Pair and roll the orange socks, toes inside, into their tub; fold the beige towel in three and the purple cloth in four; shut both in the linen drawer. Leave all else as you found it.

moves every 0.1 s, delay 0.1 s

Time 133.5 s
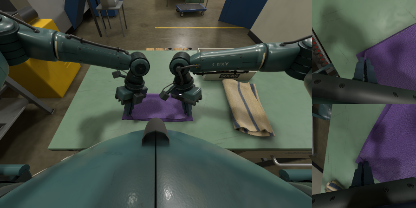C555 R532607312528591470437541566003e585536307 L467606313471592472566540563004e416527308 E500554

R503497496503500503500 L497497496503500497500
R507497494506500506500 L494497493506500494500
R511497491511500510500 L490497490510500490500
R512494488514500513500 L487494489513500486500
R510478488515500514500e542485470 L490478489514500485500e455483472
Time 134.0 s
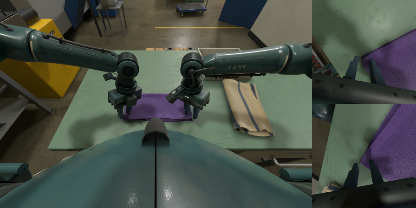C555 R535605308518597482433526569028e593535303 L464604309481597482570526567028e408525305 E500554

R508461491514500513500 L493462492513501486500
R509458497510497509500 L493460498509507490500
R512464501505493505500 L492467503505515494500
R515472505502490502500 L491476509501522497500
R517476507500489501500 L490480512500525499500
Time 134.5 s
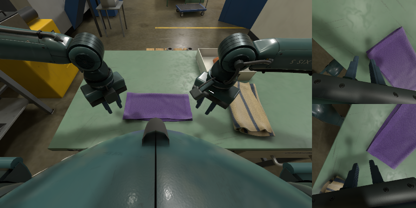C555 R540587306500600500426500567028e611527288 L460587308500600500581500558028e389517291 E500554

R517478508499489500500 L489483513500526500500
R517478509500488500500 L489483514500527500500
R517478509500488499500 L489483514499528500500e496495494
R516479508500489499500 L490484512500526500500
R510487505500493500500 L494490508500516500500
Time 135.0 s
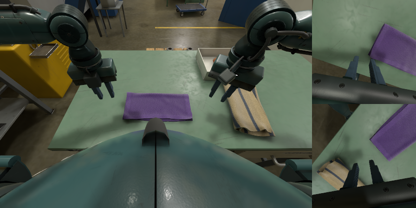C555 R549576310500600500413500550028e617524280 L454578315500600500599500513028e385516286 E500554

hold
R501500500
hold
hold
hold
R519500495500507500500 L510516507500502499518
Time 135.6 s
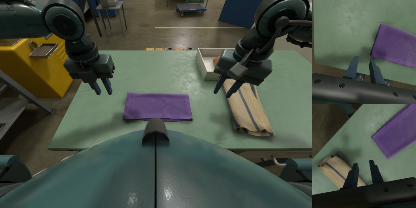C555 R551573311500600500411500546028e618523279 L453576316500600500600500504028e384515285 E500554

R538500490500513500500 L520532514500503497500
R545500489500515500500 L525540517500504495500
R538500490500512500500 L524539517500504495500
R522500494499507499500 L519539514500503496500e515516516
R508501498499503499500 L514538510501502497500
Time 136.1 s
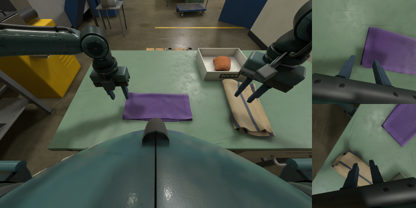C555 R567573307500600500421499562028e627527263 L462591323506600499600494499046e390522293 E500554

L508534506
R500500500500500500500 L503531502
L500523500
R500500500 L499515500
L500507500
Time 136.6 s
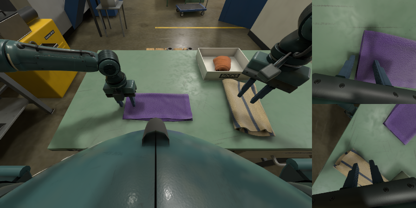C555 R569573307500600500423500564028e627528261 L466608325509600500600491497046e395530298 E500554

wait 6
R500500501
hold
hold
R500500501
hold
L501504500499500501460
L503504500499500501460
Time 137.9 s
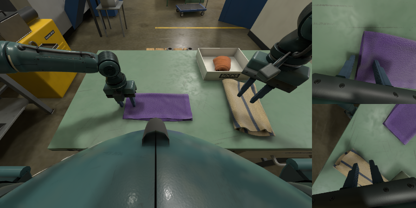C555 R569573307500600500423500564028e627528262 L466608326510600500600490497045e395531298 E500554

L504504500500500501460
L504505500
L505505499
L506505499
L506505499
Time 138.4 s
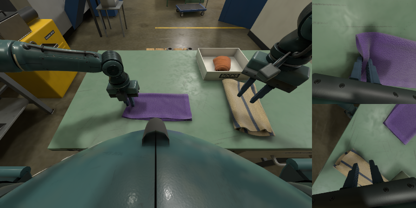C555 R569573307500600500423500564028e627528262 L469608326510600501599490497012e396531299 E500554

L505505499
L505499499499500502500
L507489499499500504500e511488506
Re500496499 L513476499500500505500
L522463499500500506500
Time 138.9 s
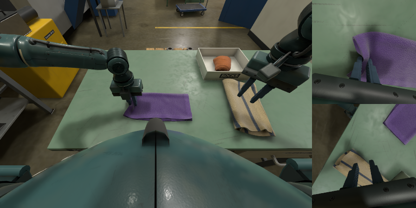C555 R569573307500600500423500564028e627527262 L472606325507600500600493497012e400529301 E500554

R500499500 L530459499500500507500
L536462499500500508500
L541468499501500507500
L545474499501500507500
L546485499500500507500
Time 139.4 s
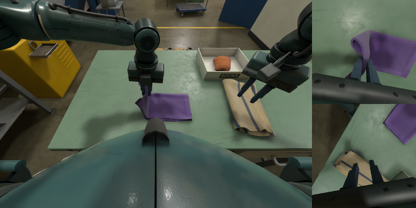C555 R569573307500600500423500564028e627527261 L490586325493600501600507497012e419518308 E500554

L547499499500500507500e559497505
L546514499500500507500
L544524499501501507500
L540530499501501507500
L536534499501500507500
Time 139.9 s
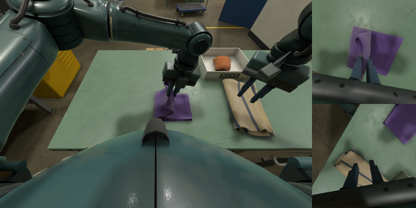C555 R569573307500600500423500564028e627527261 L514590324480598500598520497012e450519310 E500554

L531532499501500506500
L525528499501500506500
L516520499501501505500
hold
L501502501
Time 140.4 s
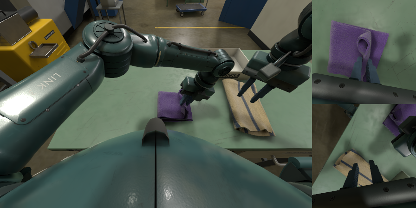C555 R569573307500600500423500564028e627527261 L527604323470595501595530497012e473532305 E500554

hold
hold
hold
L500500500500500500516
L502499500
L509498500499500495500
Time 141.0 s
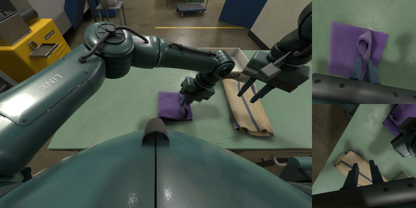C555 R569573307500600500423500564028e627527261 L527604324469595501595531497016e474532305 E500554

L515497499499500489500
L519494499500499485500
L520487500500499483500
R499500501 L514473500499500484500
R495499503502500502500 L502463500499500487500
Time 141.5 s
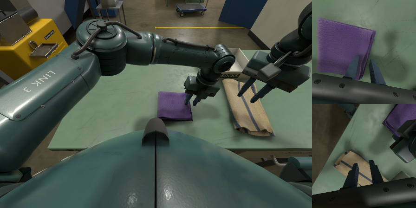C555 R569573307500600500423500564028e627527261 L535601323488599501599512497028e470531306 E500554

R480497513507499509500 L483466500
R465496522512498515500 L467475501500499498500e460481508
R457495527515498518500 L457483502e455482506
R458494527515498518500 L452486502500499500500
R467494521512499515500 L451487501499498500500
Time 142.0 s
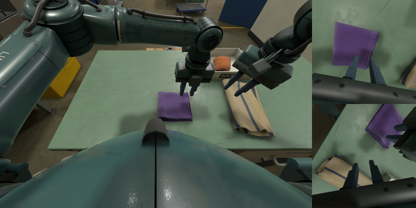C555 R556572315482597514424477561028e627527264 L525586324500600501600500498028e451522311 E500554

R478495514508499510500 L451486501
R489498507505499505500 L451487501
L454488502500499501500e457492493
R500500500 L471492501e474492494
hold
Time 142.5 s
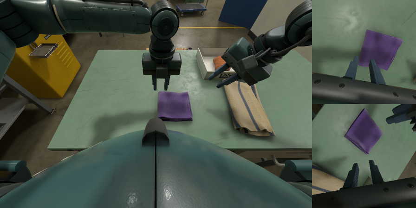C555 R546570321467591526428458555028e626528265 L499579324501600501600499500028e425517309 E500554

L500500500
hold
hold
B499497495
B498493485
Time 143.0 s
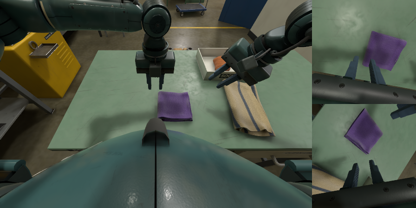C555 R546570321467591526428458555028e626528265 L497578324500600500600500500028e423517308 E500554

B497488474
B495484464
B494479455
B492475445
B491472437
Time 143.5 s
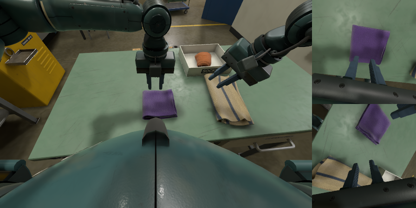C555 R546570321467591526428458555028e624528268 L497578324500600500600500500028e421517307 E500554

B490469431
B489467426
B488465422
B487464419
B487463418
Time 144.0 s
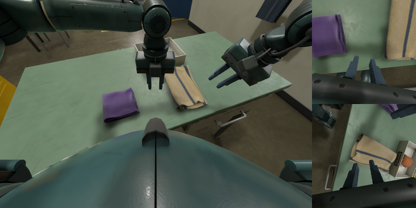C555 R546570321467591526428458555028e623528269 L497578324500600500600500500028e419517307 E500554

B487464418
B488464419
B489466422
B489468428
R499500500 L499500500 B490470434
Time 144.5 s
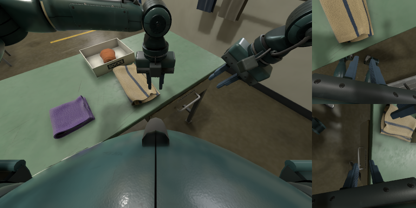C555 R546570321467591526428458555028e623528269 L497578324500600500600500500028e419516307 E500554

B491473440
B493477448
B494481458
B496485467
B497490478
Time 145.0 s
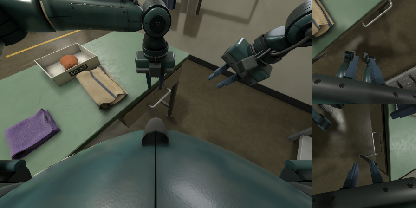C555 R546570321467591526428458555028e626528265 L497578324500600500600500500028e423517308 E500554

B499495489
hold
hold
hold
hold
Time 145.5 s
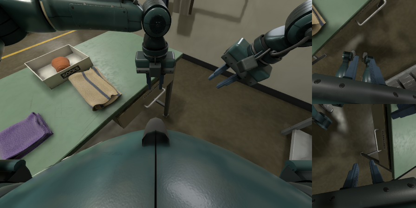C555 R546570321467591526428458555028e626528265 L497578324500600500600500500028e423516308 E500554

R498503501500500500512 L497500499500502500500
R490516510501500501500 L479500496500513500500
R481531519502500503500 L460499493500526500500
R475539524502500503500 L449499492500532500500
R474540524502500503500 L448499491499533500500
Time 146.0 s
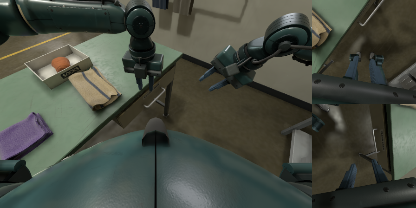C555 R542577325465590527429456555040e624529270 L488578323500600501598500482028e415517306 E500554

R475540524503500503500 L449499491499533500500e454504476
R475539524503500504500 L449499491499533500500e455504472
R475540523503500504500 L449499491500533500500e457506469
R475540524503500503500 L449499491500533500500e459509466
R475540524503501503500 L449499491499533501500e461508463
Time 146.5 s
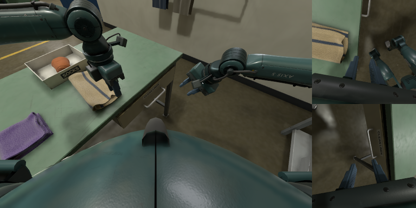C555 R528600338459586531432449552040e615538284 L459578318501600501567500426028e390521292 E500554

R475539524503501504500 L449499491499533501500e465509461
R475539524503500504500 L449499491500533500500e469508458
R476539524503500503500 L449499491500533500500
R476539523503500503500 L449499491500533500500
R476539523503500503500e470522515 L449499491499534501500
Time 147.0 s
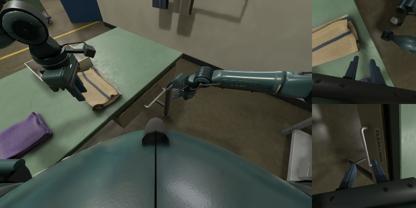C555 R516618350455582534435443550040e602549295 L434577314501600501520501402028e372525271 E500554

R476538522 L449499491499534501500
R477537521501501501500 L449499492500533500500
R479536518 L449500491500533500500
R480533517 L449499491500534500500
R484527514 L449499491500534500500
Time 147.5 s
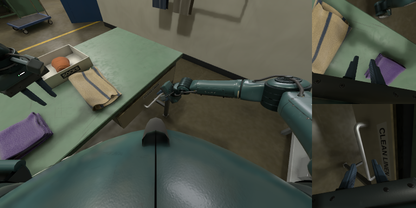C555 R503640361453580536437440549040e585561302 L405577308500600500455500411028e363531248 E500554

R488520510 L449499492500533500500
R491517507 L451499491500532500500
R492514507 L456499492500529500500
R495509504 L473500495500518501500
R498503502 L490500499500507501500
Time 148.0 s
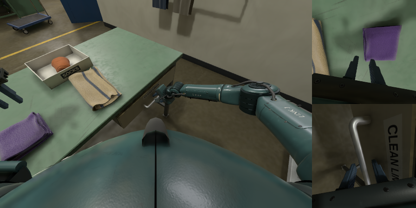C555 R497650366453580537437440549040e572568303 L380576304501600500415501447028e362535232 E500554

hold
hold
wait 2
R500500500500500501460
hold
hold
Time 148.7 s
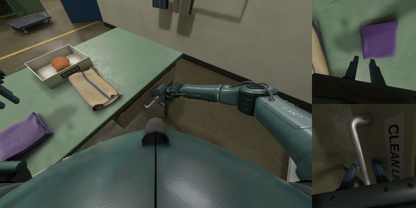C555 R497650366452580537437440549037e571568303 L379576304500600500414500449028e362535232 E500554

hold
hold
hold
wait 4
R505500497
R514500490
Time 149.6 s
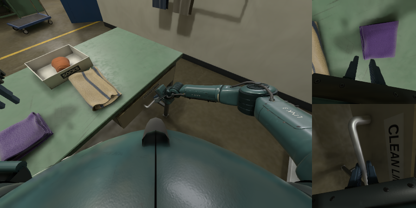C555 R497650366452580537437440549014e572569303 L379576304500600500414500449028e362535232 E500554

R526500480
R539501471
R546501466499500499500
R548501464
R550502463
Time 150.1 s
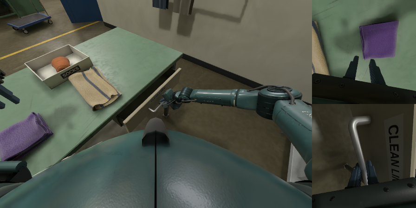C555 R509650356451579537437439548014e587568298 L379576304500600500414500449028e362535231 E500554

R551502462
R552502462
R551502463e539486468
R551503463e536483467
R552503463e533482466
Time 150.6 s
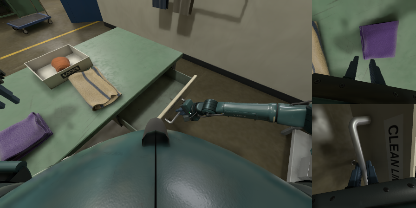C555 R532649338451579537437439548014e609564282 L379576304500600500414500449028e362535231 E500554

R547503466e527483469
R537503474499501498500e519485477
R524503485e510492486
R514503492e505497492
Re502498497
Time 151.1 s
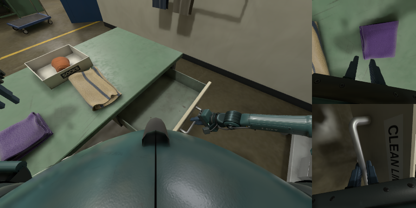C555 R548649325451579537438438548014e620557270 L379576304500600500414500449028e362535232 E500554

hold
hold
hold
R508503497499501498536
hold
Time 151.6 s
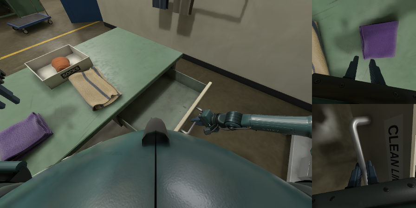C555 R549649325451579537437439548014e621557270 L379576304500600500414500449028e363535231 E500554

hold
R502500499500500500500
hold
hold
R500500501
